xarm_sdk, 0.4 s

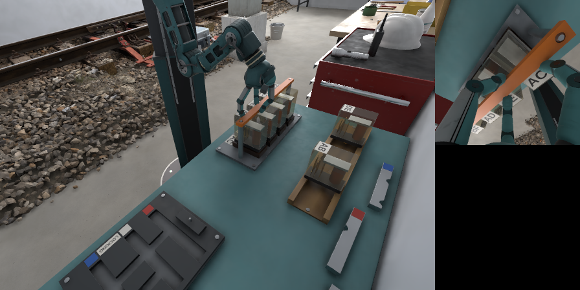R 371 278 177, -2 3 -100, -59 -80 -1, 58, tips 0 -12 155, 55 32 150, -32 18 151. Base. Camera 1000 89 589, -75 5 -66, 12 99 -6
arm.set_servo_cartesian([370.9, 278.4, 177.2, -179.2, 2.1, -36.5])
arm.set_gripper_position(332)
arm.move_thumb(0.0, -11.7, 155.1)
arm.move_index(54.8, 31.6, 150.0)
arm.move_middle(-31.7, 18.3, 150.6)
base.move(0.0, 0.0, 0.0)

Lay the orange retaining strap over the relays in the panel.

arm.set_servo_cartesian([369.1, 277.2, 154.0, -179.5, 2.2, -35.4])
arm.set_gripper_position(247)
arm.move_thumb(0.0, 14.2, 140.5)
arm.move_index(46.7, 26.6, 155.4)
arm.move_middle(-21.1, 12.5, 147.2)
